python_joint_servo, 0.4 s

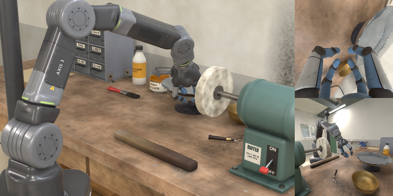R joints -55 20 -20 93 -146 -45 163, 449 438 114, 18 50 -85, 77 46 44, 35, tips 0 -25 146, 26 0 146, -1 26 146, -25 -1 146. Camera 322 -1141 632, -1 95 -32, 100 1 0
arm.servo_j([-0.957, 0.353, -0.341, 1.617, -2.549, -0.782, 2.849])
arm.gripper.move(0.035)
arm.move_thumb(0.000, -0.025, 0.146)
arm.move_index(0.026, 0.000, 0.146)
arm.move_middle(-0.001, 0.026, 0.146)
arm.move_ring(-0.025, -0.001, 0.146)

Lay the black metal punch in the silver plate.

arm.servo_j([-1.237, 0.412, -0.654, 1.571, -2.842, -0.893, 2.957])
arm.gripper.move(0.037)
arm.move_thumb(0.000, -0.026, 0.146)
arm.move_index(0.027, 0.000, 0.146)
arm.move_middle(0.000, 0.026, 0.147)
arm.move_ring(-0.026, -0.001, 0.146)
